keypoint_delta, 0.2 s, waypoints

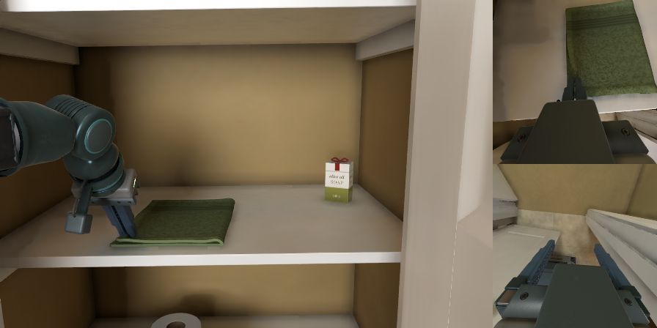R 362 280 -299, 0 100 0, 0 0 -100, 80. L -199 224 628, 1 76 64, 100 0 -1, 3. Camera 1065, 0 18 98, 100 1 0

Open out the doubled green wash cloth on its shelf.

R500500500500500500500500500 L503500499496501501505501501
